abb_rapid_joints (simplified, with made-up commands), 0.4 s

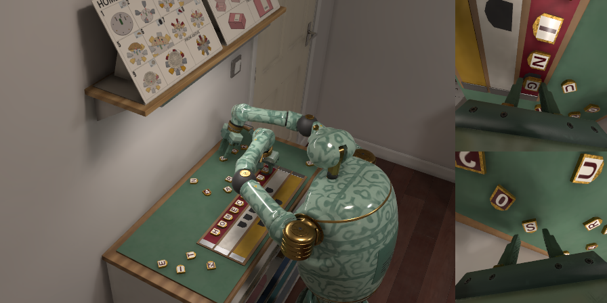R joints 103 27 -85 55 125 -88 -10, 707 -182 50, 19 34 -92, -88 48 0, 46. L joints 106 -17 -90 60 119 -88 18, 498 -210 41, 3 -27 -96, 99 10 0, 34. Torso joints 208. Base. Camera -316 1269 1407, 45 -65 -61, -81 -59 3
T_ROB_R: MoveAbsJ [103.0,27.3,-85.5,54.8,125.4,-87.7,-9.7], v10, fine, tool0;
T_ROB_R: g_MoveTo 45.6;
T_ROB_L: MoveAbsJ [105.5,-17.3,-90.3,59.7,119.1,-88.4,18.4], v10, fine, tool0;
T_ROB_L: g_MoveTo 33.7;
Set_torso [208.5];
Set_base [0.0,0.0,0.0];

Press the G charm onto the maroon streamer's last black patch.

T_ROB_R: MoveAbsJ [103.0,27.2,-85.5,54.7,125.4,-87.7,-9.7], v10, fine, tool0;
T_ROB_L: MoveAbsJ [104.4,-17.2,-90.8,59.7,118.0,-87.5,18.0], v30, fine, tool0;
T_ROB_L: g_MoveTo 48.7;
Set_base [0.1,-0.1,0.0];
